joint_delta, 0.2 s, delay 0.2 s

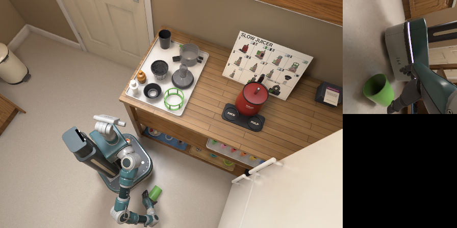R joints -60 31 23 76 118 -78 167, 13 -351 125, 58 27 -77, -27 95 13, 96, tips 15 -10 124, 21 103 125, 3 104 125, -12 105 122, -28 101 104. Torso joints 186. Base. Camera 67 -555 2151, 24 31 -92, 79 -62 0

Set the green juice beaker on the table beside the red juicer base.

R536500481455492496484500t500498500i500503499m501502500r500502500l499502499
